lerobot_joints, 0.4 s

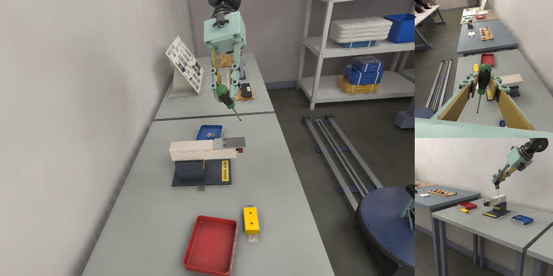R joints 12 47 88 53 68 -117, 896 66 272, 4 75 -66, 96 -21 -18, 32. Torso joints 156. Camera 882 706 570, 11 -80 -58, -99 -6 -11
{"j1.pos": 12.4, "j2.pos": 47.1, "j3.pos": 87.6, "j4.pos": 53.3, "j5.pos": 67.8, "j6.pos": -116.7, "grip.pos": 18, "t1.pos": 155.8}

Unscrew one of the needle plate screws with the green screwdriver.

{"j1.pos": 15.4, "j2.pos": 50.0, "j3.pos": 94.8, "j4.pos": 78.4, "j5.pos": 78.0, "j6.pos": -141.9, "grip.pos": 0, "t1.pos": 155.8}
